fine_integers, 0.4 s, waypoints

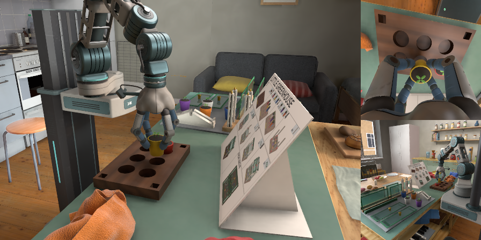R 453 -324 897, 0 1 -100, 51 86 1, 45, tips 0 -32 157, 32 0 158, 0 32 157, -32 0 157. Base. Camera 795 -989 1234, -35 87 -35, 93 38 1
45348,-32398,89673,8283,30300,94,4481,0,-3205,15712,3163,0,15751,0,3176,15748,-3232,0,15681,0,0,0

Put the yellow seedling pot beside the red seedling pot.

45381,-32438,89016,8287,30258,42,2990,0,-2519,15473,1914,0,15308,0,1926,15311,-2124,0,15258,8,0,-3
